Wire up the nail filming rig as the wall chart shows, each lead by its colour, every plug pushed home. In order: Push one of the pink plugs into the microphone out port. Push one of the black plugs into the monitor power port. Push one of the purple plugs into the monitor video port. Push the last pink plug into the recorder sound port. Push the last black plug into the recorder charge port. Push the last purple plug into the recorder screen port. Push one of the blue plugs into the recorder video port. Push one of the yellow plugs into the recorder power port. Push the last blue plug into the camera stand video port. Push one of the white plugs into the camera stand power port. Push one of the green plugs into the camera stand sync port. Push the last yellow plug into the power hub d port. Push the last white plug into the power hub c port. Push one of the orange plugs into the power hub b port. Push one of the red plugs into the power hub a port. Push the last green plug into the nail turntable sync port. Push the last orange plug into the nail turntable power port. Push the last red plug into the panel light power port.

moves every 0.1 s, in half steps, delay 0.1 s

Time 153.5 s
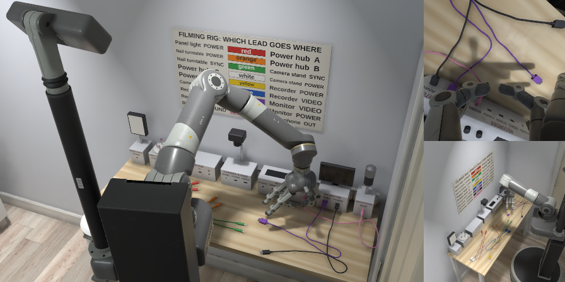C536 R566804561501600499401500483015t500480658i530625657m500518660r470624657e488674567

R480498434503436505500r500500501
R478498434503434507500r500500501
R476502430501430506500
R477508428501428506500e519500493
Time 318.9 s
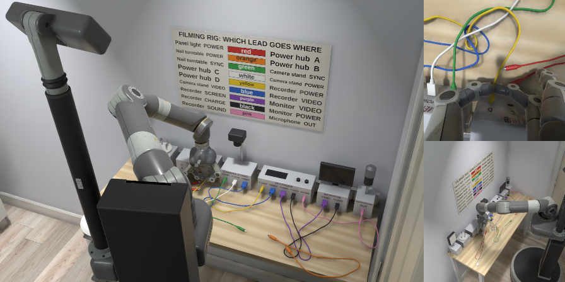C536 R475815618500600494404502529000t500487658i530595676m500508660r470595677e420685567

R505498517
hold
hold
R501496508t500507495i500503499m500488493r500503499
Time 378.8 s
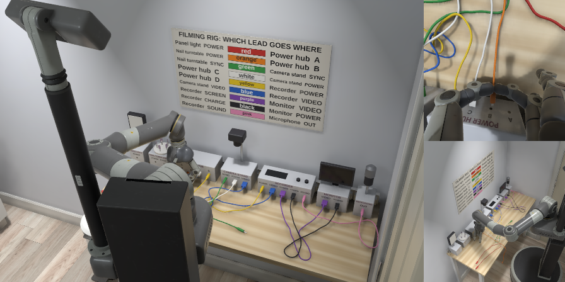C536 R452812620506600495404507528000t500487658i530594676m500508660r470595676e389721545

R476442474507500505500
R470428471509500505500t500505497m500492496e458454459
R463416466509500505500t500506497m500491495e455450451
R459402463509500505500t500505497m500492495r500499500e456444445
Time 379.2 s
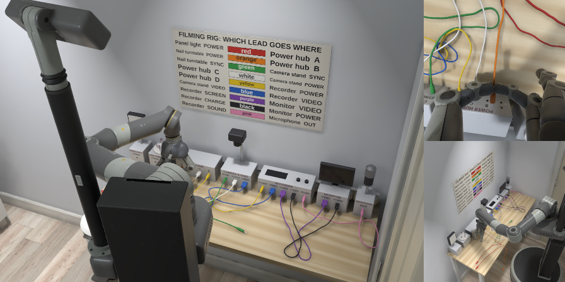C536 R447800615502600501404502528000t500487658i530594676m500508660r470595676e382714540

R455394463512500504500t500506497m500491495
R453386462512500504500t500507496m500489494
R449380462511500506500m500488493r500501500e467426428
R447376462509500505500t500508495m500487492e471434425
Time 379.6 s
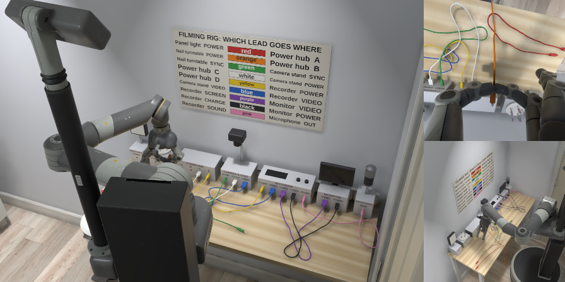C536 R436777607499599511404496528000t500487658i530594676m500508660r470594676e372700525

R447374462510502504500t500509494m500485491e476436419
R447372462512502504500e483434416
R447372462512500504500e489436413
R447372462511500506500e495440416
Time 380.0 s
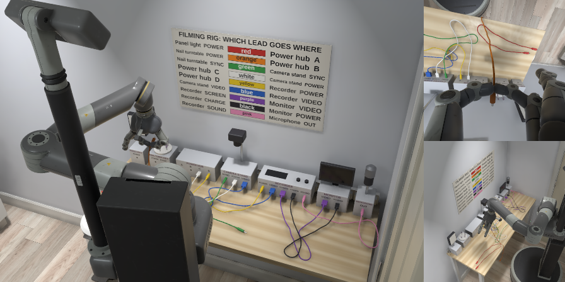C536 R423746597495597522405489528000t500487658i530594676m500508660r470595676e366682502

R449374464511502506500e500446419
R453378466510502504500e505452426
R458384471510502504500e507466442
R467388479510502504500e509468457
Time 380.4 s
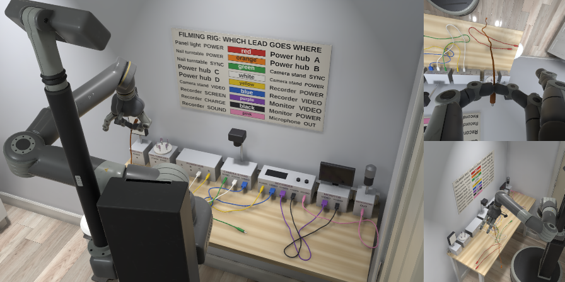C536 R413722590492595530405483528000t500487658i530594676m500508660r470595676e366674488

R474394484508502503500e511462465
R482400487506502503500e516458474
R489406492506502501500e517460482
R495410495506500501500e518460489
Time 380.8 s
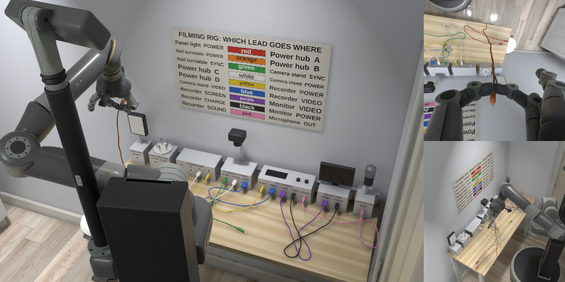C536 R407698586490593536406479528000t500487658i530594676m500508660r470595676e368667480

R496412497506500503500t500508495m500487492r500499500e519458493
R498416498506500503500t500509495m500486491e521460495
R498414498506502503500m500487492e521460495
R496414497506502503500t500508496m500488493
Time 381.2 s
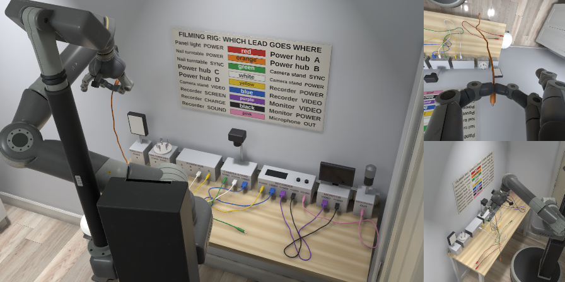C536 R406676585489590541407476527000t500487658i530594676m500508660r470594677e374655477

R496416497506500501500t500505497i500499500m500492495r500499500
R499422496506500501500m500492496
R498430498506502503500r500501500
R498444498i500501500
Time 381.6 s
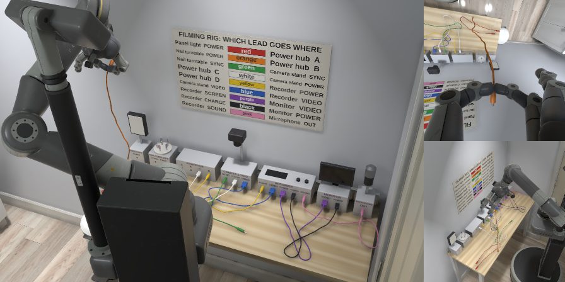C536 R405658585488588545407474527000t500487658i530593677m500508661r470593677e379647476

R500454500504500501500
R500468500
R498482498
R498492500
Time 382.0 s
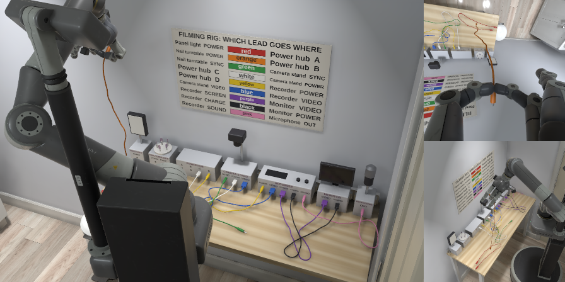C536 R405649584488587547408473527000t500487658i530594676m500508661r470595676e381644476

hold
R502498500
hold
hold
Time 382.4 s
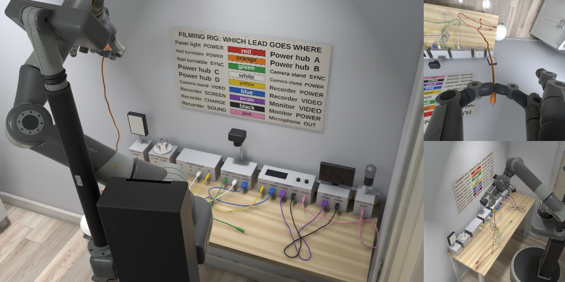C536 R405648584488587547408473527000t500487658i530594677m500508661r470595677e382643476

hold
hold
hold
hold
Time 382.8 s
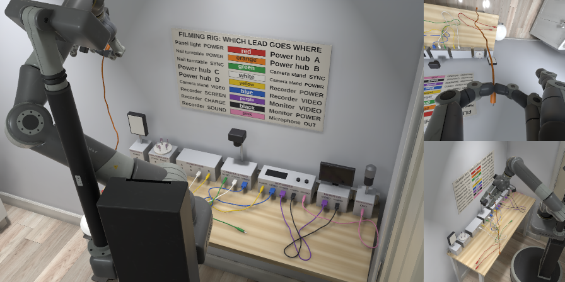C536 R405648584488587547408473527000t500487658i530594677m500508661r470595677e382643476

R500500500
hold
hold
hold
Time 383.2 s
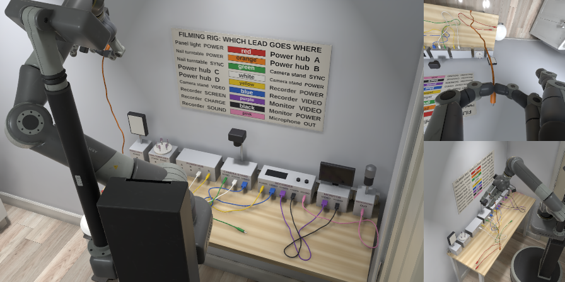C536 R405648584488587547408473527000t500487658i530594677m500508661r470595677e382643476

hold
hold
hold
hold
